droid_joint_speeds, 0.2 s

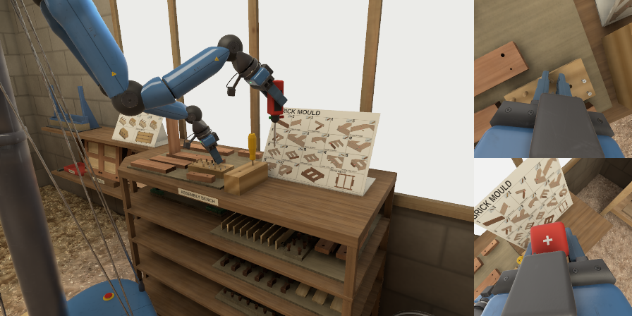R joints 13 16 103 0 -75 0, 653 -343 334, 68 -15 -72, -22 -98 0, 46. L joints -27 23 51 -9 -50 22, 591 -10 59, 42 -7 -91, -17 -99 0, 19. Torso joints 845. Base. Camera 32 -1132 455, 48 82 -30, 86 -51 -3

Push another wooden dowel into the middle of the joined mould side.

[0.00, 0.01, -0.01, 0.00, 0.01, 0.00, 0.61, 0.00, 0.01, -0.03, 0.00, 0.00, 0.01, 1.00, 0.000, 0.000, 0.000, 0.00]
